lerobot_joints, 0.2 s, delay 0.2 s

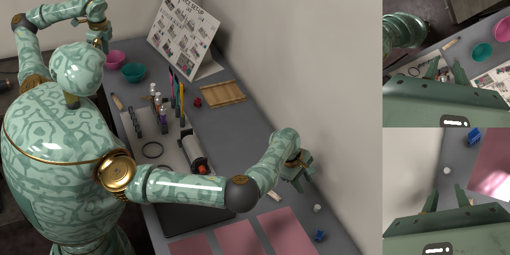R joints 120 60 -121 84 -130 84 -88, 588 -504 94, 28 -36 -89, -96 -9 -26, 40. L joints 140 70 -101 118 -117 136 118, 383 333 263, 0 0 -100, 87 48 0, 36. Torso joints 272. Base. Camera -234 -864 1160, 47 53 -70, 75 -66 0
{"right_j1.pos": 119.6, "right_j2.pos": 60.3, "right_j3.pos": -121.3, "right_j4.pos": 84.5, "right_j5.pos": -130.4, "right_j6.pos": 83.5, "right_j7.pos": -88.0, "right_grip.pos": 36, "left_j1.pos": 139.9, "left_j2.pos": 70.4, "left_j3.pos": -100.6, "left_j4.pos": 118.5, "left_j5.pos": -116.6, "left_j6.pos": 136.3, "left_j7.pos": 118.3, "left_grip.pos": 32, "t1.pos": 272.4, "forward.pos": 0.0, "left.pos": 0.0, "turn_left.pos": 0.0}

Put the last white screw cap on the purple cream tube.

{"right_j1.pos": 114.5, "right_j2.pos": 59.1, "right_j3.pos": -124.9, "right_j4.pos": 76.1, "right_j5.pos": -129.1, "right_j6.pos": 70.9, "right_j7.pos": -115.8, "right_grip.pos": 36, "left_j1.pos": 139.9, "left_j2.pos": 70.4, "left_j3.pos": -100.6, "left_j4.pos": 118.5, "left_j5.pos": -116.6, "left_j6.pos": 136.3, "left_j7.pos": 118.2, "left_grip.pos": 32, "t1.pos": 272.5, "forward.pos": 0.1, "left.pos": 0.0, "turn_left.pos": 0.0}
